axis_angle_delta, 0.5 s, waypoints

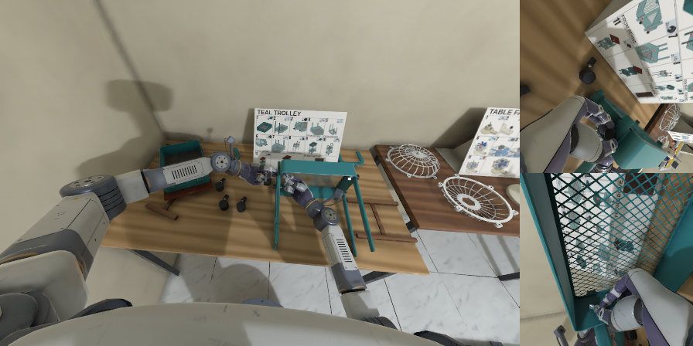R 578 -55 146, 29 84 45, 87 -5 -48, 0, tips 16 39 124, 16 53 126, 7 45 65, -10 42 57, -21 41 52. L 583 -12 160, 0 -100 0, -38 0 93, 14, tips 16 -32 125, 24 -62 125, 7 -61 125, -10 -42 56, -22 -42 51. Base. Head 5 49. Camera 127 6 678, 65 5 -76, 8 -100 0

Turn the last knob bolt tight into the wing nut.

right position: 0.0 0.0 0.1; thumb: 0.2 0.7 -0.2; index: 0.2 -1.1 -0.4; middle: 0.0 0.0 -0.1; ring: -0.1 0.1 -0.1; little: 0.0 0.0 -0.1
left position: 0.0 -0.1 0.1; rotation: -0.01 -1.00 0.00 42.4; gripper: 0.0; thumb: 0.0 -1.2 -0.3; index: -0.1 0.5 -0.2; middle: 0.0 0.5 -0.2; ring: 0.0 0.0 0.0; little: 0.0 0.0 0.0
base: 0.0 0.0 0.0
head: 0.1 0.0
